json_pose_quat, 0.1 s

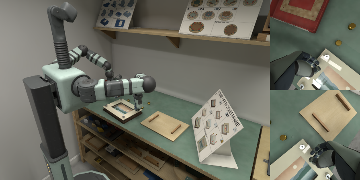R 477 -115 946, 4 72 -70, 2 -70 -71, 3, tips 13 35 104, 20 53 104, 4 49 105, -8 36 47. L 480 116 947, 2 -71 -71, -3 -71 71, 3, tips 13 -38 103, 19 -55 105, 6 -52 105, -9 -37 47. Base. Camera -276 -909 1617, 62 65 -43, 72 -69 -1
{"right": {"position": [0.477, -0.115, 0.946], "rotation": [0.388, -0.921, -0.002, -0.023], "gripper": 0.003, "thumb": [0.013, 0.035, 0.104], "index": [0.020, 0.053, 0.104], "middle": [0.004, 0.049, 0.105], "ring": [-0.008, 0.036, 0.047]}, "left": {"position": [0.480, 0.116, 0.947], "rotation": [0.383, 0.924, -0.011, 0.014], "gripper": 0.003, "thumb": [0.013, -0.038, 0.103], "index": [0.019, -0.055, 0.105], "middle": [0.006, -0.052, 0.105], "ring": [-0.009, -0.037, 0.047]}, "base": [0.000, 0.000, 0.000]}

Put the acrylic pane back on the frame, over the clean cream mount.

{"right": {"position": [0.473, -0.115, 0.944], "rotation": [0.385, -0.923, -0.002, -0.021], "gripper": 0.000, "thumb": [0.014, 0.050, 0.097], "index": [0.019, 0.046, 0.102], "middle": [0.004, 0.039, 0.100]}, "left": {"position": [0.476, 0.117, 0.947], "rotation": [0.380, 0.925, -0.011, 0.014], "gripper": 0.000, "thumb": [0.014, -0.051, 0.097], "index": [0.019, -0.049, 0.103], "middle": [0.005, -0.041, 0.100]}}
